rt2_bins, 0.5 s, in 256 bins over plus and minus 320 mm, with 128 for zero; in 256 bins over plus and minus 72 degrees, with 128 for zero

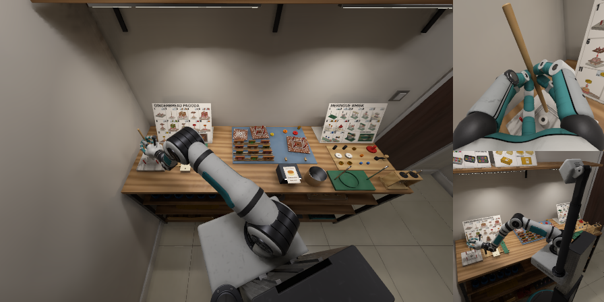R 781 421 1055, 86 50 -1, 14 -26 -95, 8, tips 0 -5 146, 21 -3 146, 15 15 146, -4 8 147, -10 -2 147. Base. Camera 14 163 1761, 58 -22 -78, -35 -94 0

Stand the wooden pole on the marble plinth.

0 123 132 124 128 127 130 255 128 128 128 128 128 128 128 128 128 128 128 128 128 128 128 128 128 128
